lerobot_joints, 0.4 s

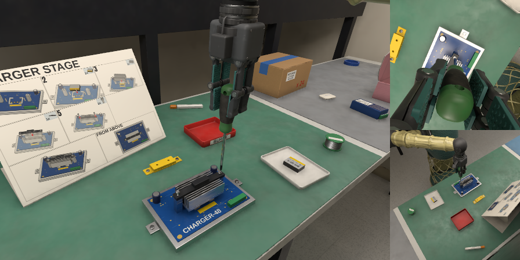R joints 135 29 68 88 -52 -93 -59, 725 -74 244, 0 1 -100, -92 -39 0, 31. Torso joints 471. Base. Camera 341 162 440, 79 -34 -51, -38 -92 3
{"j1.pos": 134.6, "j2.pos": 28.6, "j3.pos": 68.0, "j4.pos": 88.5, "j5.pos": -51.8, "j6.pos": -93.2, "j7.pos": -59.4, "grip.pos": 28, "t1.pos": 470.5, "forward.pos": 0.0, "left.pos": 0.0, "turn_left.pos": 0.0}

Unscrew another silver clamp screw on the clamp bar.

{"j1.pos": 141.1, "j2.pos": 26.2, "j3.pos": 58.5, "j4.pos": 89.2, "j5.pos": -45.8, "j6.pos": -88.2, "j7.pos": -13.1, "grip.pos": 0, "t1.pos": 469.7, "forward.pos": 0.0, "left.pos": 0.1, "turn_left.pos": 0.0}
